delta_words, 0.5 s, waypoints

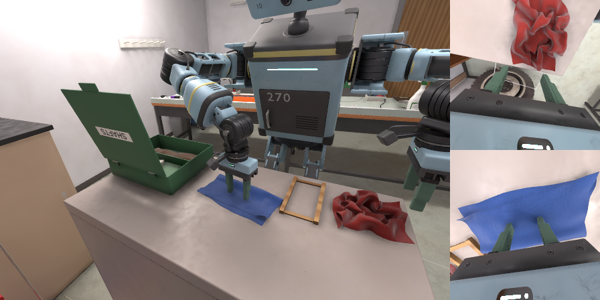R 21 399 517, 0 100 -1, -78 0 63, 50. L 407 311 369, 1 100 0, 49 0 87, 69. Base. Camera 420, -2 44 90, 100 5 0

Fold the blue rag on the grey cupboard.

R down 9 away 1 tipaway 0 L right 0 B500500500
